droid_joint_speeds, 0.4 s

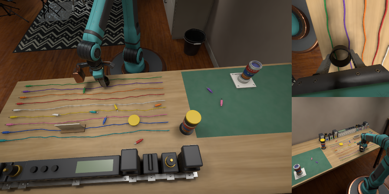R joints 19 -14 132 0 62 61, 448 -131 783, 0 0 -100, 98 18 0, 58. Base. Camera 961 160 1432, -52 -5 -85, -2 100 -5

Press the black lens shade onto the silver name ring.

[-0.33, -0.11, -0.05, -0.01, 0.17, 0.34, 0.55, 0.000, 0.000, 0.000]
